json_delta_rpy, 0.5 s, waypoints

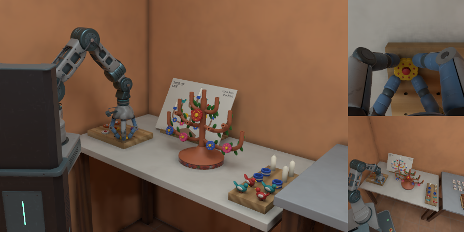R 473 -242 54, 0 0 -100, 100 7 0, 35, tips 0 -27 156, 28 0 157, 0 27 157, -27 0 157. Base. Camera -1284 -445 712, 95 -2 -30, -2 -100 2

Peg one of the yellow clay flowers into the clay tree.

{"arm": {"position": {"x": -17.4, "y": -20.2, "z": 50.2}, "rotation": {"roll": -0.1, "pitch": -0.5, "yaw": 0.1}, "grip": 0.13, "thumb": {"thumb_x": 0.0, "thumb_y": 10.4, "thumb_z": -4.3}, "index": {"index_x": -16.5, "index_y": 0.0, "index_z": -7.4}, "middle": {"middle_x": 0.0, "middle_y": -17.5, "middle_z": -7.9}, "ring": {"ring_x": 16.4, "ring_y": 0.0, "ring_z": -7.8}}}
